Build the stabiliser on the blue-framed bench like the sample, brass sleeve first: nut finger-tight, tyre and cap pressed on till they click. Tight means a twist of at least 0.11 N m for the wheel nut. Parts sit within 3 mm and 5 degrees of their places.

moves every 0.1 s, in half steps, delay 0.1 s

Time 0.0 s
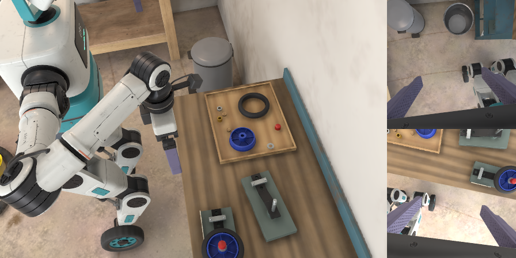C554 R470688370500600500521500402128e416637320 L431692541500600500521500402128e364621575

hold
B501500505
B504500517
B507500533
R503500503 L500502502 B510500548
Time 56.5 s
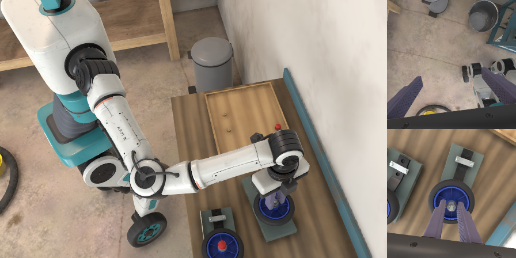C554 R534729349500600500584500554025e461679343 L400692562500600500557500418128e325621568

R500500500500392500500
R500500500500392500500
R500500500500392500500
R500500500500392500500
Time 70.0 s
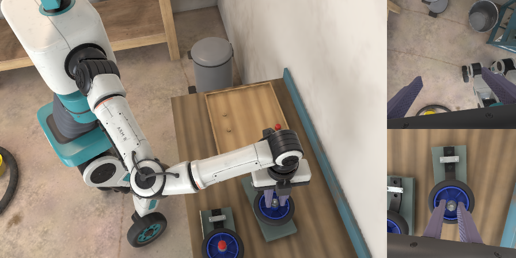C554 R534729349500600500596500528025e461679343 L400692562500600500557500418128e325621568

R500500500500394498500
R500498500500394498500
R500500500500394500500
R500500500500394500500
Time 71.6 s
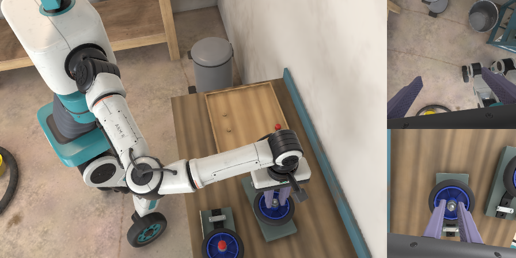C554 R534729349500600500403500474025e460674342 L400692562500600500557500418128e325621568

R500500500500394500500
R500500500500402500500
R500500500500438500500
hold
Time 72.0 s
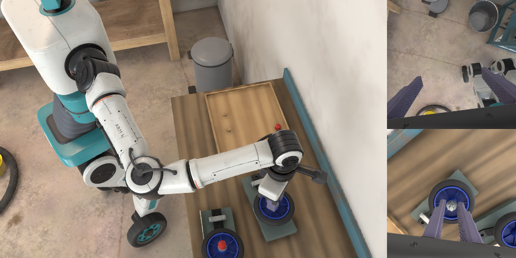C554 R534729349500600500450500413025e460674341 L400692562500600500557500418128e325621568

hold
R500500500498500500483
hold
R500500500500500500500
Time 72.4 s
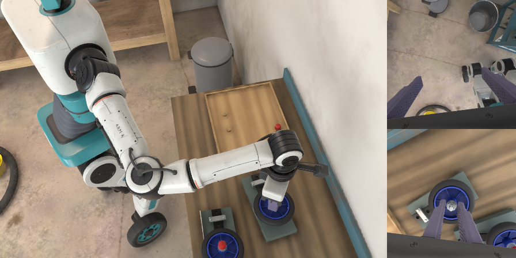C554 R534729349500600500459500409025e460674341 L400692562500600500557500418128e325621568

hold
hold
hold
R500500500500508500500
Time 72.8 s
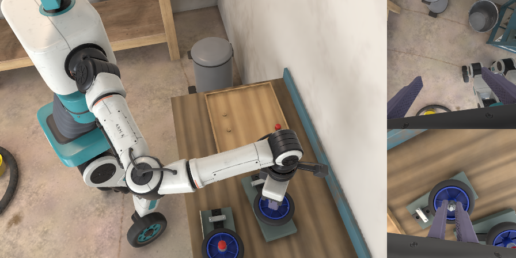C554 R534729349500600500459500409016e460674341 L400692562500600500557500418128e325621568

R500500500500544500500
R500500500500584500500
R500500500500602500500
R500498500500606500500e498498500
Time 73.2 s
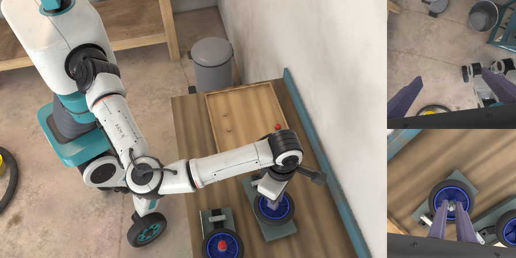C554 R534729349500600500432500427016e460674342 L400692562500600500557500418128e325621568

R500498500500606500500
R500498500500606500500
R500498500500606500500
R500498500500606500500
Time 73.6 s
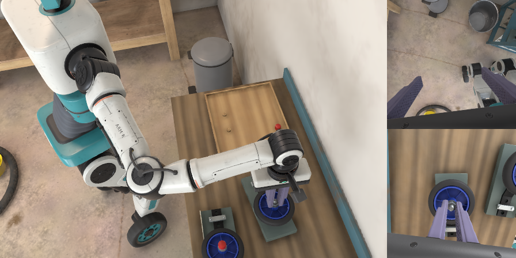C554 R534729349500600500400500508016e460675342 L400692562500600500557500418128e325621568

R500498500500606500500
R500498500500606500500
R500498500500606498500
R500498500500606500500e498500500
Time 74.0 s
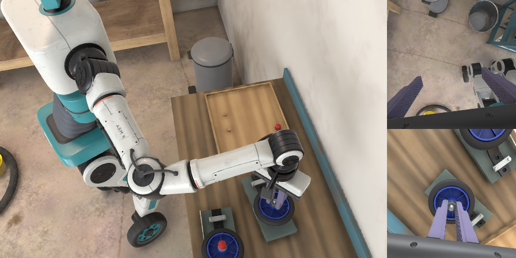C554 R534729349500600500429500570016e461676342 L400692562500600500557500418128e325621568

R500498500500604500500
R500498500500604500500
R500498500500606500500
R500498500500606500500
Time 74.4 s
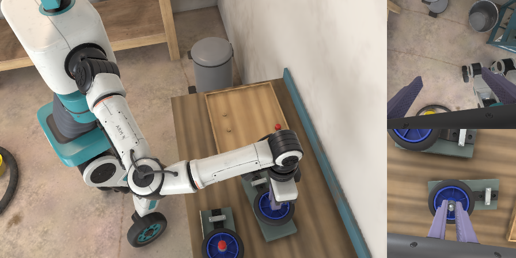C554 R534729349500600500510500599016e461677343 L400692562500600500557500418128e325621568

R500498500500606500500
R500498500500606500500
R500498500500606500500e500500500
R500498500500602500500
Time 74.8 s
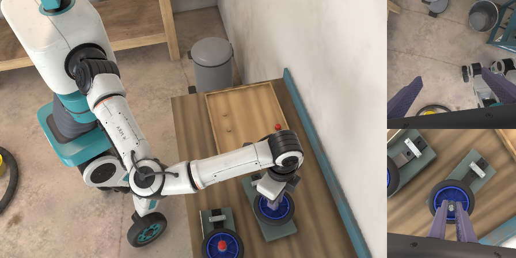C554 R534729349500600500572500569016e461678343 L400692562500600500557500418128e325621568

R500498500500582500500
R500498500500560500500
R500498500500548500500
R500498500500544500500
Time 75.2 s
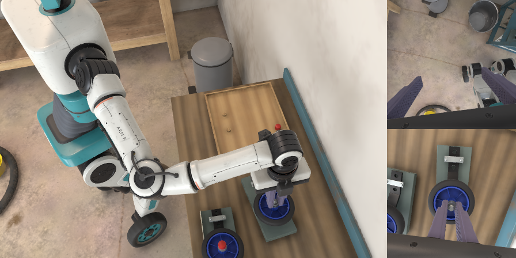C554 R534729349500600500599500515016e461679343 L400692562500600500557500418128e325621568

R500498500500530500500
hold
hold
hold
